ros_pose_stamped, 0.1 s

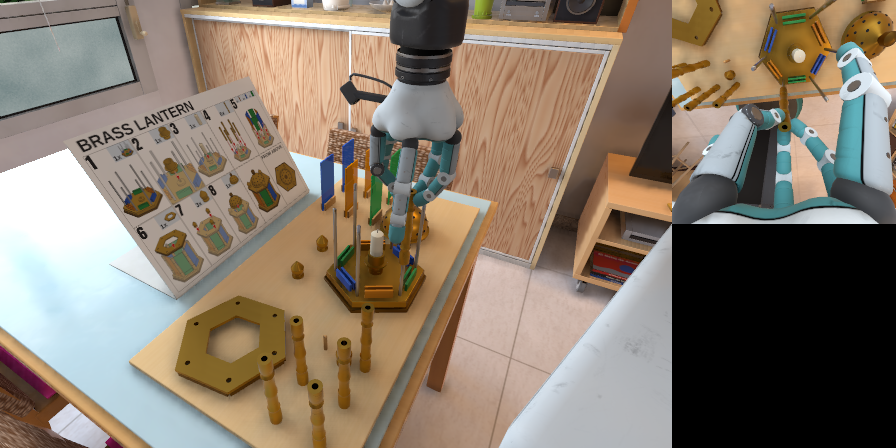R 422 -28 226, -1 -1 -100, -65 -76 1, 10, tips 0 -12 146, 89 -29 145, 8 11 146, -8 11 146, -90 -29 145. Camera 146 329 488, 63 -52 -58, -64 -77 -1
pose: {position: {x: 0.4216, y: -0.0282, z: 0.2256}, orientation: {x: 0.938, y: -0.347, z: 0.000, w: 0.007}}
gripper: {position: 0.0098}
thumb: {thumb_x: 0.0000, thumb_y: -0.0117, thumb_z: 0.1461}
index: {index_x: 0.0888, index_y: -0.0291, index_z: 0.1454}
middle: {middle_x: 0.0083, middle_y: 0.0109, middle_z: 0.1464}
ring: {ring_x: -0.0079, ring_y: 0.0106, ring_z: 0.1464}
little: {little_x: -0.0895, little_y: -0.0290, little_z: 0.1447}

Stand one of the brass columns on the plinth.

pose: {position: {x: 0.4212, y: -0.0283, z: 0.1900}, orientation: {x: 0.938, y: -0.347, z: 0.000, w: 0.008}}
gripper: {position: 0.0000}
thumb: {thumb_x: 0.0000, thumb_y: 0.0036, thumb_z: 0.1363}
index: {index_x: 0.0893, index_y: -0.0292, index_z: 0.1450}
middle: {middle_x: -0.0014, middle_y: -0.0002, middle_z: 0.1383}
ring: {ring_x: 0.0006, ring_y: -0.0013, ring_z: 0.1380}
little: {little_x: -0.0904, little_y: -0.0291, little_z: 0.1446}
